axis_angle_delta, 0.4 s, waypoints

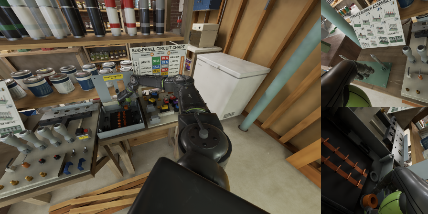R 559 -467 873, 11 -13 -99, 73 69 -1, 11, tips 16 29 124, 16 64 125, 6 45 63, -10 43 56, -22 42 51. L 575 137 1145, 0 0 -100, -100 0 0, 96, tips 15 12 123, 21 -106 124, 4 -106 125, -13 -107 122, -28 -104 102. Base. Head -61 40. Camera 65 -76 1355, 37 -67 -64, -88 -48 0

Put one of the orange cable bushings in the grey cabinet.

right position: -0.1 0.0 0.2; rotation: 0.61 0.77 -0.20 0.1; gripper: 0.0; thumb: 0.2 1.6 -0.5; index: 0.1 -1.5 -0.4; middle: 0.0 0.0 0.0; ring: 0.0 0.0 0.0; little: 0.0 0.0 0.0
left position: -0.1 0.1 0.1; rotation: -0.71 -0.67 0.21 0.1
base: 0.0 0.0 0.0
